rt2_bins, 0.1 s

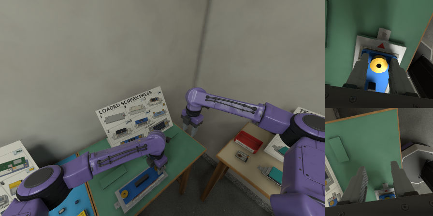R 510 -291 175, 0 0 -100, -93 -38 0, 44. L 433 -93 52, 0 0 -100, -91 -43 0, 38. Base. Camera 133 -26 670, 75 -24 -62, -30 -95 0

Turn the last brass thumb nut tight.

0 128 128 128 128 128 128 137 128 128 128 128 128 152 144 128 128 128
